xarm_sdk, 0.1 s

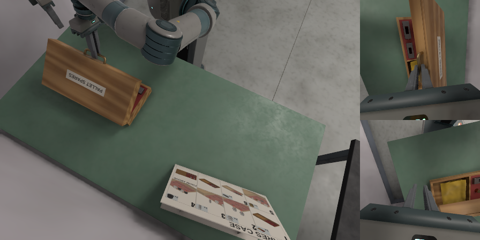R 561 -224 179, 0 1 -100, -1 100 1, 22. L 535 61 209, 25 10 -96, 90 34 27, 10. Base. Camera 658 676 900, -26 -22 -94, -73 68 4
right.set_servo_cartesian([561.0, -223.7, 178.5, 179.5, 0.0, -179.7])
right.set_gripper_position(149)
left.set_servo_cartesian([534.8, 61.4, 209.4, 164.6, -0.1, 110.8])
left.set_gripper_position(66)
base.move(0.0, 0.0, 0.0)

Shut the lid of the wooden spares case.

right.set_servo_cartesian([561.5, -223.9, 178.1, 179.5, -0.1, -179.7])
left.set_servo_cartesian([496.0, 46.7, 151.6, 165.0, 0.0, 110.7])
left.set_gripper_position(44)
base.move(0.2, -0.1, 0.0)
